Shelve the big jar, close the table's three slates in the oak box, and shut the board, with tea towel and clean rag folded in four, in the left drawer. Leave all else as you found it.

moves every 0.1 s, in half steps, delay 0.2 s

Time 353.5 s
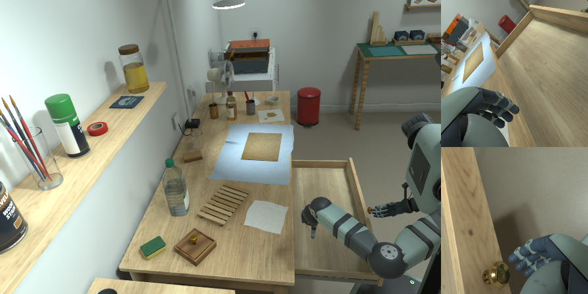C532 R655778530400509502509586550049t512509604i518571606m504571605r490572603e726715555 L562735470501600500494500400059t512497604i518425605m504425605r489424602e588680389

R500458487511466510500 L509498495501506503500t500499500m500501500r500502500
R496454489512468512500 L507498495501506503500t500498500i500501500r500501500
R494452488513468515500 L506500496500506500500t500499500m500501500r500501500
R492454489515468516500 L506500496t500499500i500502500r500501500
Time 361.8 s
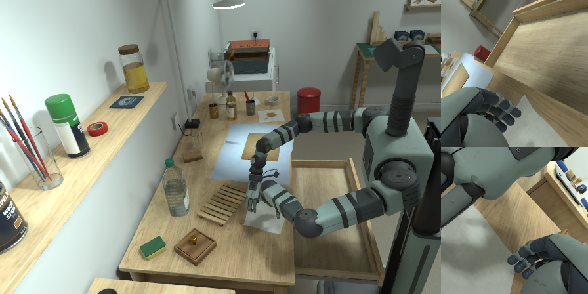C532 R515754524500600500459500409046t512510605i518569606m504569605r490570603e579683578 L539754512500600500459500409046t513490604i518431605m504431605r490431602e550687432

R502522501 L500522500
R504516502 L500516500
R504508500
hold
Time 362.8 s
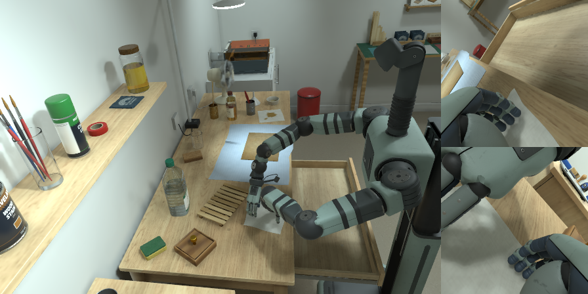C532 R515760524500600500459500409047t512509605i518569606m504570605r490570603e579686577 L539759512500600500459500409048t513491604i518430605m504430605r490430602e551690433

R502504501 L502504501
R502504501 L502506501
R504504500 L503506499
R504504500 L503506499
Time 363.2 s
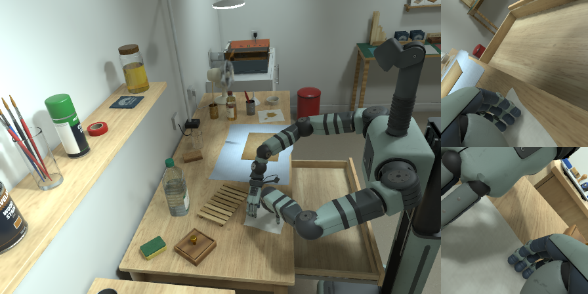C532 R515761524500600500459500409047t512509605i518569606m504570605r490570603e579686576 L539761512500600500459500409048t513491604i518430605m504430605r490430602e551690433

R502504501t500501500i500499500m500498500r500499500 L503506499t500499500i500502500m500502500r500502500
R502506501t501504500i500498500r500496500 L503506499t500495500m500501500r500505500
R502508501t501512498i500494499m500496499r500494500 Lt500490500i500505500m500502500r500506500
Rt501520497i499490499m500495499 Lt501486499i499507500m500503500
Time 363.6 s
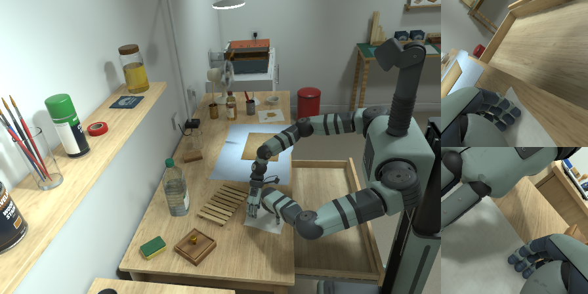C532 R515762524500600500459500409047t512509605i518569606m504569605r490569603e579687576 L539761512500600501459500409047t513491604i518431605m504431605r490431602e551690433

Rt502522496i499487498m500493499r500496500 Lt501484498i499508499m500505499r500503500
Rt501514497m500493500r500495500 Lt501484497i500508499m500506499r500504500
Rt500505499i500493499r500495500 Lt501491498m500506499r500505500
R505504503t499497501i500499500m500498500r500497500 L504506497t500498500m500504500r500505500
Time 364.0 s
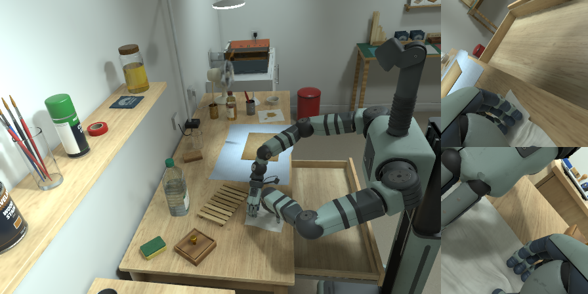C532 R515762524500600499459499409021t514528602i517560604m504563604r490563603e579687575 L539761512500600500459500409029t513478603i517438605m504434604r490436602e551690434

Rt499489503i500505501m500503501r500502500 Lt500503501r500505500
Rt499485503i500508502m500505502r500505500 Lt499505502i500501501m500501501
Rt499487502m500505501 Li500500501r500503500
Rt500488501i501507501m500504501 Lt500504501
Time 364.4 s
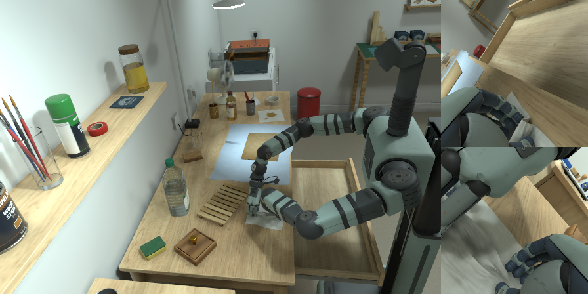C532 R515762524500600499459499409021t513526603i517558604m504560604r490561603e579687576 L539761512500600501459501409020t513474603i518441604m504439604r490442602e551691434

Rt500491501m500503501 Lm500501501r500502500
Rt500492500i501505500 Lr500502500
Rt500499500i500501500m500499500r500498500 L502508496
Rt500506500i500497500r500495500 Lt500503501i500499500r500499500
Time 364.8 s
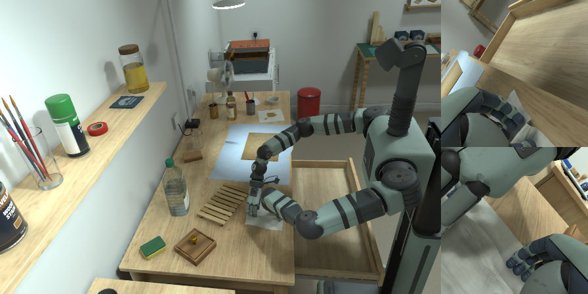C532 R515762524500600499459499409037t512514604i518564605m504564605r490564603e579687576 L539761512500600501459501409023t513476604i517442605m504440605r490445602e551690434

Rt501515498i499492499m500497499r500494500 Lt499505501i500497500m500498500r500494500
Rt502523495i499488498m500495499 L501506494t499507501i500496500m500497500r500492500
Rt502524494i499487498m500494499 Li500496501r500493500
Rt501512497i500492499r500497500 L502506496t500508501i500497501
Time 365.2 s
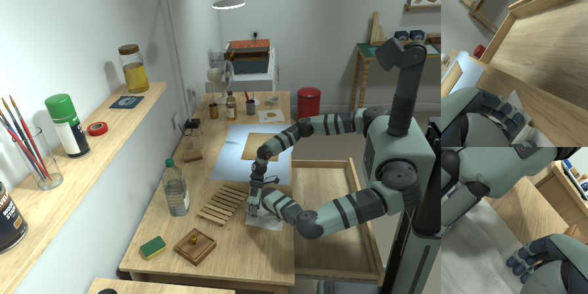C532 R515762524500600500459500409029t512520604i517561605m504562605r490560603e579687576 L539761513500600501459501409024t513477604i518441605m504440605r490443602e551690434

Rt500502500i500497500 Lt500506501i500499501m499500501r500501500
R504504502t499494503i501502501m500500501r500499500 Lt500505501r500501500
R504506502t499487504i501506501m500502501r500502500 Lm500501500
Rt499484504i501508502m500503502r500504500 L502506496m500501500
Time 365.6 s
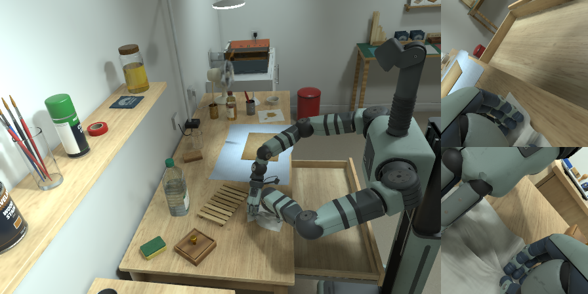C532 R515762524500600500459499409007t514535600i517552604m504557604r490557603e579687576 L539761512500600501459500409030t513482604i518439605m503438605r490438602e551690434

Ri500508501m500504501 L502506496
Rt499489501i500508501 Li500499500
Rt500490501i500506501m499504501
Rt500490501i500505501 Lt500502500
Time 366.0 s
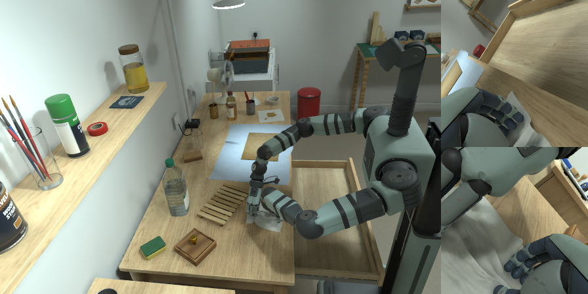C532 R515762524499600499459499409022t513524604i518558605m504559605r490560603e579687576 L539761512500600501459500409031t512483605i517439606m503439605r490439602e551690434

R504506502t500497501i500502501m500500501r500499500 Lt500499500i500502500m500502500r500502500
Rt500503500i500499500r500497500 Lt501495499i500503499r500505500
Rt501512498i500494499m500497499r500496500 Lt501488497i500507498m500503499r500506500
Rt502520495i500490498m500495498 Lt502481495i500510497m500505498r500505500
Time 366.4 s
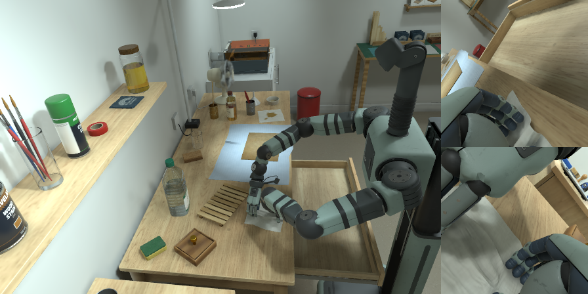C532 R515762524500600499459499409031t513517604i518561605m503561605r490560603e579687576 L539761512500600500459500409030t512483605i517440606m503440605r490440602e551690434

Rt502524493i500487497m500493498r500497500 Lt502480494i500510497m500505498
Rt502521492i500488496m500493498r500497500 Lt502481493i500511497m500506498r500502500
Rt501510496i500493498m500495499r500496500 L503504499t501490497i500507499m500504500r500503500
Rt500501501i500497500m500498501r500496500 L503504499t500498500i500504500r500503500
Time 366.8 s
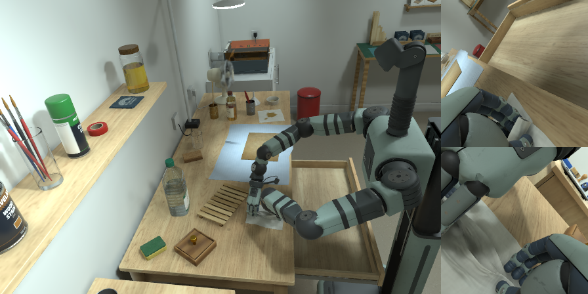C532 R515762524500600499459499409003t514537600i518551603m503555603r490556603e579687576 L539762512500600500459500409004t514464600i517450602m503445603r490445602e551691433

Rt499497502i499498500m500500501 Lt499502501i500502500m500501501r500504500
R504506502t499495503i500499501r500497499 L504506497t499503502i500501501r500504500
Rt499495503m500500501r500497499 Lt499505502i500499501m500500501
Rt499494502i500501501 Lt499505502i500498501
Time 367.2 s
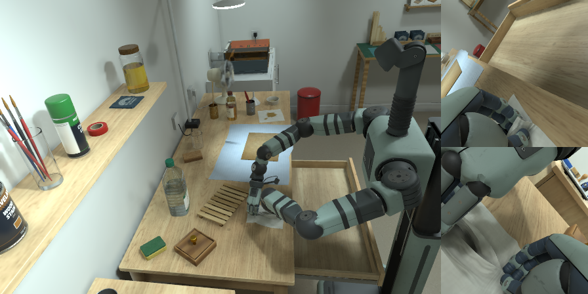C532 R515762524500600500459499409001t514538601i518551604m503552604r490552603e579687576 L539762512500600501459501409002t514464600i518451603m503448603r490449602e551691434

L502508496t500504502r500501500
R504508502t499494502i500502501m500501501r500501500 Lt500504501i500497501m500499501r500499500
Rt499492502i500504501m500502501r500504500 L502506496t500506502i500495502m500498502r500496500
Rt500491502m500503501r500506500 Lt500508502i500494502m500497502r500494500
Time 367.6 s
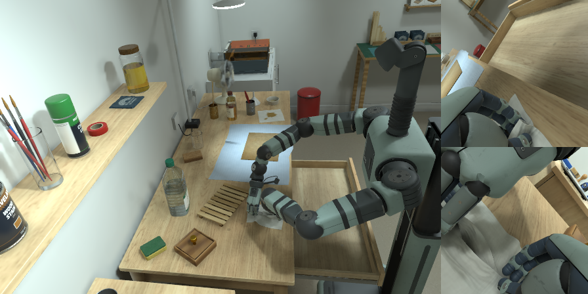C532 R515762524500600499459499409005t513533602i518550604m503552604r490549602e579687576 L539762512500600501459501409005t513468602i517452603m503448604r490451602e551690434

R504508502t500490502i500505501 Lt500508502i500493502r500494500
Rt500490502m500503501 Lt499507501i500493501m500496501
R504506502t500492502i500502501m500501501r500499500 Lt499505501i500495501m500498501r500500499
Rt500492502 L503506499t499505501i501496501r500501500
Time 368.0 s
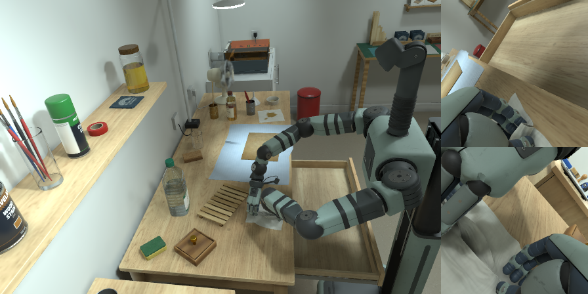C532 R515762524500600499459499409011t513529603i517553605m503554605r490555602e579687576 L539761512500600501459501409012t513473604i517449605m503447605r490445602e551690434

Rm500500501 Lt500499500i500500501r500504500
Lt501492498i500504499m500502499r500506500
Rt499494501 Lt501486496i500507498m500503499
hold
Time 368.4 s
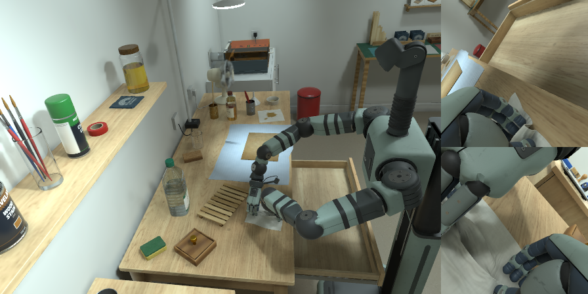C532 R515762524500600500459499409015t513526604i517553605m503553605r490553602e579687576 L539761512500600501459500409015t513474604i518447605m503446605r490447602e551690434

Rt499499500i500499500m500498500 L502504496t501489496i500506498m500503499
Rt500504500i500495500m500495500r500496500 Lt503482491i499511496m500506498r500501500
R505506503t500505500m500495500 Lt504475485i499516493m501509497
Ri500495500m500495500 L503506499t505475485i499517492r500502500
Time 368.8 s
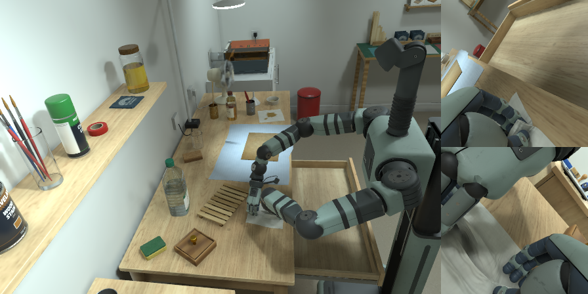C532 R515762524500600500459500409015t513525604i517553605m503552605r490553602e579687576 L539762512500600501459500409000t513463601i518452604m503450604r490451602e551690433

Rt500505500i500494500m500495500r500496500 Lt505475485i499518492m501508497r500502500
Rt500505500i500494500m500495500r500496500 Lt505475484i499519491r500503500
Rt500505500i500494500m500494500r500496500 Lt505475484m500509496
Ri500493498m500494499r500496500 Lt504474483i497519491r500502500
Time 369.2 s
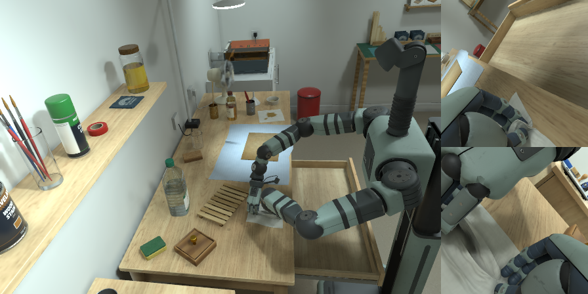C532 R515762524500600500459500409005t513529605i518547606m503547606r490548602e579687576 L539761512500600501459501409000t513461601i520452604m504452604r490453602e551690434

R502506501t500501499i500492498m500493499r500496500 Lr500502500
Rt500510497m500496498r500495500 L501506498i499520491m500509496
Rt502525490i499488495m501493496r500494500
Rt505537480i498481490m501490493
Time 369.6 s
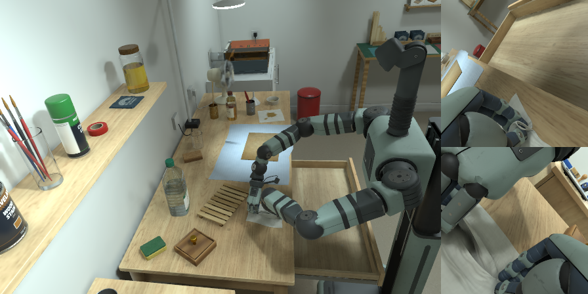C532 R515762524500600500459500409000t513529605i518541605m503542606r490544602e579687576 L539761512500600501459501409000t512461601i518452604m504453604r490455602e551690434

R504506502t506540475i498478487m501488492 Lt506473483i499520490m500509496
Rt506536477 L501506498r500501500
Rt507531479 Lr500501500
R502504501i498482489m500491495 Li498521490m500510495r500501500
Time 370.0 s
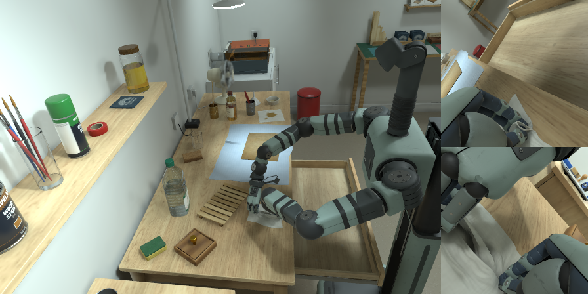C532 R515762524500600500459500409000t511540602i517538604m504540604r490539602e579687576 L539761512500600501459501409000t512461601i518452604m504453604r490456602e551690434

L504504497
Rt507529480 Lr500501500
Lt505472482
Lm500510495
hold
R502498501 Li497521489m500511495r500501500
R502494501
R502490501
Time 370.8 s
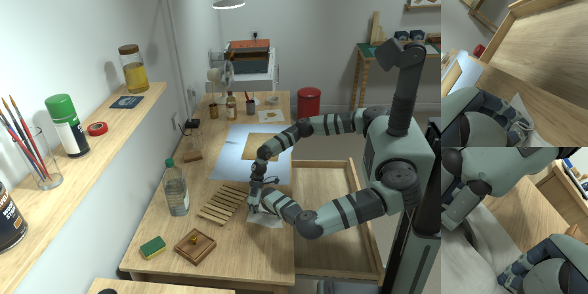C532 R515762524500600500459500409000t511541602i517537604m504540604r490538602e579687576 L539761512500600501459500409000t513461601i519453605m504453604r490457603e551690433

R503486499502500501500 Li497522489
R504484500t507528481 Lr500501500
R504484500t505519489i499490494m500496497r499504501 Lt505471481
R502484501t503506498i500499499m500500499r500505500
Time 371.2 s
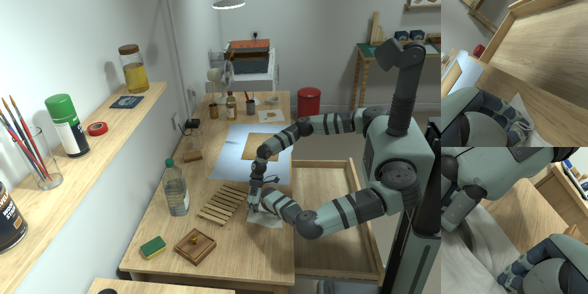C532 R515760524500600501459500409000t511541602i517537604m504540604r490538602e579685577 L539761512500600501459500409000t513461602i519453605m503454605r490458603e551690433

R500484500t502491502i501510501m500507501r500510501
R501486498t501492502i501507502m500504502r500505500
R503486499t501489502i501508502m500507502r500506500 Lm501511495
R503486499t500488501i500508501m500508501r500507500
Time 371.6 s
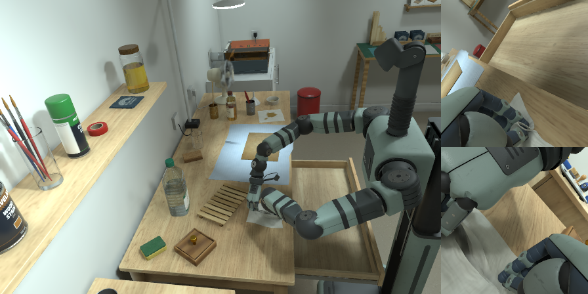C532 R515757524500600501459501409000t511539602i518543605m503544604r490545602e579684577 L539761512500600501459500409000t513461602i519453605m503454605r490458603e551690433

R503490499t500488501i500509500m500510500r500508500
Rt500488500i500511499m500511499r500509500 Lm502511494r500501500
Rt501489500i499511499m500511499r500509500
Rt501489501i499512500m500511500r500510500
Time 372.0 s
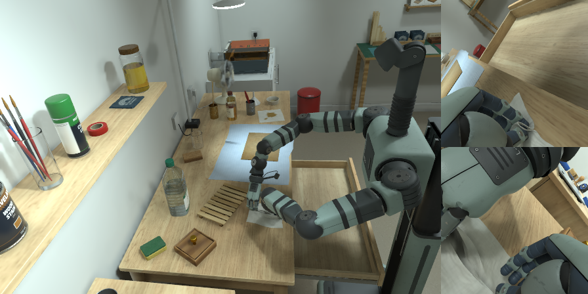C532 R515755524500600501459501409015t511525604i518553606m503553606r489553602e579682578 L539761512500600501459500409000t513461602i519453605m502454605r490458603e551690433

Rt501488500i499512500m500511500r500511500
Rt500488500i500512500m500512500r500512500
Rt500488500i500511500m500511500r500513500 Li497523488
Rm500508500r500510500
